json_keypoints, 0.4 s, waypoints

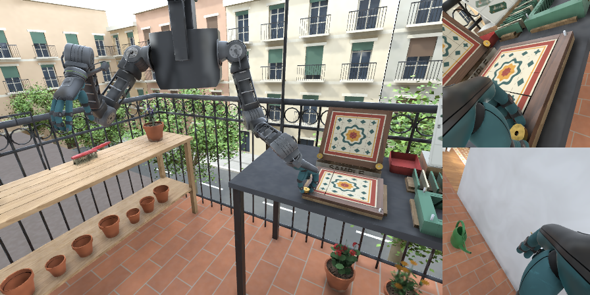R 557 -243 375, 0 0 -100, 100 0 0, 96, tips 15 -12 123, 21 106 124, 4 106 125, -13 107 122. L 425 518 41, 0 0 -100, 38 -93 0, 20, tips 15 -28 124, 24 -61 126, 6 -63 126, -10 -40 65. Base. Camera 1209 273 533, -93 -10 -36, -8 99 -6
{"right": {"points": [556.6, -243.4, 494.8, 498.6, -243.5, 374.8, 614.6, -243.4, 374.8], "thumb": [15.0, -12.0, 123.1], "index": [21.1, 105.6, 124.2], "middle": [4.0, 106.3, 125.3], "ring": [-12.5, 106.7, 121.6]}, "left": {"points": [425.6, 518.7, 161.4, 432.5, 500.1, 41.4, 417.6, 536.8, 41.4], "thumb": [15.0, -27.8, 124.3], "index": [23.9, -61.4, 125.5], "middle": [6.1, -63.3, 126.0], "ring": [-9.9, -40.5, 65.1]}, "base": [0.0, 0.0, 0.000]}

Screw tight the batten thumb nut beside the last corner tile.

{"right": {"points": [556.6, -243.4, 494.3, 498.5, -243.5, 374.4, 614.5, -243.4, 374.3]}, "left": {"points": [426.2, 518.1, 161.5, 427.6, 506.7, 41.5, 423.6, 529.4, 41.5], "thumb": [16.0, -42.6, 120.6], "index": [22.8, -55.3, 124.2], "middle": [5.5, -55.4, 123.1], "ring": [-9.9, -40.5, 59.8]}, "base": [-0.1, 0.0, 0.000]}
